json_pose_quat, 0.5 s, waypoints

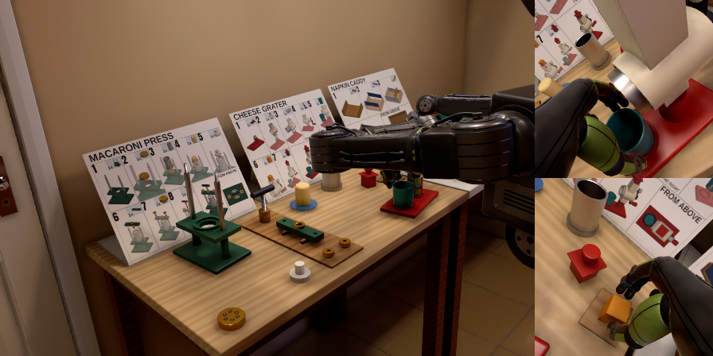R 672 -112 53, -9 13 -99, 85 53 -1, 39, tips 15 19 124, 23 73 125, 7 73 125, -10 40 66, -21 39 59. L 477 3 71, 4 -15 -99, -98 -19 -1, 71, tips 15 -3 124, 24 -89 125, 6 -89 126, -10 -42 58, -22 -41 52. Base. Camera -495 843 611, 85 -38 -36, -43 -90 -8
{"right": {"position": [0.672, -0.112, 0.053], "rotation": [0.071, -0.485, -0.871, -0.034], "gripper": 0.039, "thumb": [0.015, 0.019, 0.124], "index": [0.023, 0.073, 0.125], "middle": [0.007, 0.073, 0.125], "ring": [-0.010, 0.040, 0.066], "little": [-0.021, 0.039, 0.059]}, "left": {"position": [0.477, 0.003, 0.071], "rotation": [0.046, 0.768, -0.636, 0.061], "gripper": 0.071, "thumb": [0.015, -0.003, 0.124], "index": [0.024, -0.089, 0.125], "middle": [0.006, -0.089, 0.126], "ring": [-0.010, -0.042, 0.058], "little": [-0.022, -0.041, 0.052]}, "base": [0.000, 0.000, 0.000]}

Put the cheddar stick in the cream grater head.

{"right": {"position": [0.672, -0.112, 0.050], "gripper": 0.013, "thumb": [0.015, 0.026, 0.124], "index": [0.023, 0.063, 0.125], "middle": [0.007, 0.063, 0.125], "ring": [-0.010, 0.040, 0.065]}, "left": {"position": [0.492, 0.025, 0.102], "gripper": 0.079, "thumb": [0.015, 0.001, 0.124], "index": [0.023, -0.094, 0.125], "middle": [0.006, -0.093, 0.126], "ring": [-0.010, -0.041, 0.065], "little": [-0.022, -0.039, 0.058]}}
